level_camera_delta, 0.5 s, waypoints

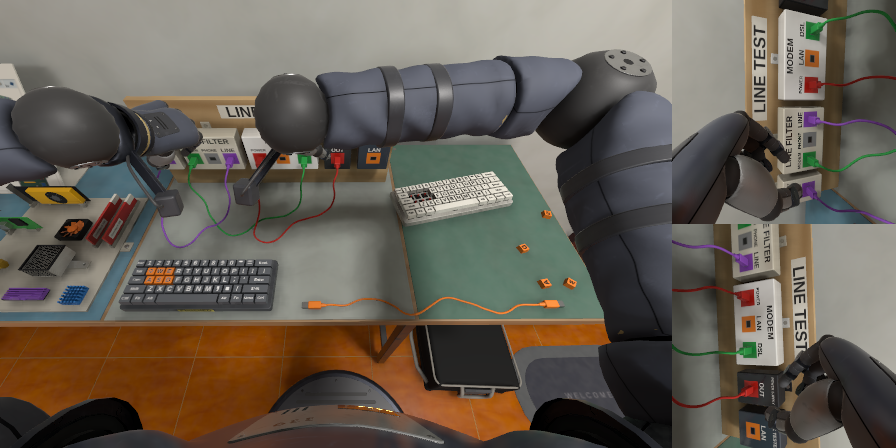R -33 307 392, 44 79 43, -65 -4 76, 13, tips 16 27 125, 15 67 125, 6 43 74, -10 40 66, -21 39 59. L -285 312 374, -52 76 37, -59 -1 -81, 14, tips 15 -26 124, 15 -67 125, 6 -43 74, -10 -40 66, -21 -39 59. Base. Head 0 54. Camera 534, 0 81 59, 100 0 0

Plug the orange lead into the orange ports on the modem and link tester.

R692496464497550496499t501500499i500500500m500500500r500501500l500500500 L601495460500448500501t499501500i500500500m500500500r500500500l500500499 B500500500
